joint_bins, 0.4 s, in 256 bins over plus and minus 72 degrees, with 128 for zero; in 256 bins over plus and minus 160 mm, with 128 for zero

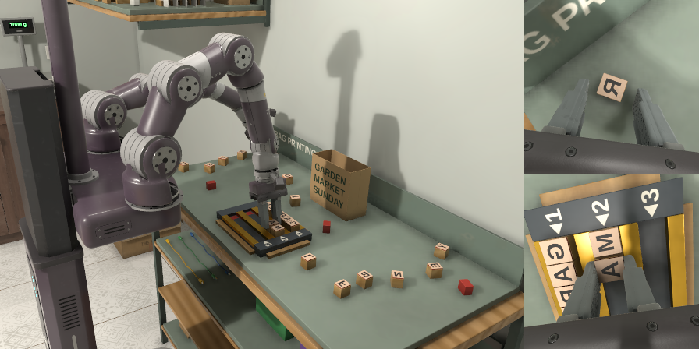R joints -11 27 33 102 -29 22 -51, 398 -165 864, 0 -18 -98, -100 1 -1, 29. L joints 18 79 6 33 33 44 93, 707 312 860, 45 -25 -86, -70 -69 -17, 52. Torso joints 719. Base. Camera -264 -1144 1526, 50 77 -40, 84 -53 2

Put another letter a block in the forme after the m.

129 129 129 127 127 127 128 119 127 136 123 122 127 130 131 32 128 128 128 128
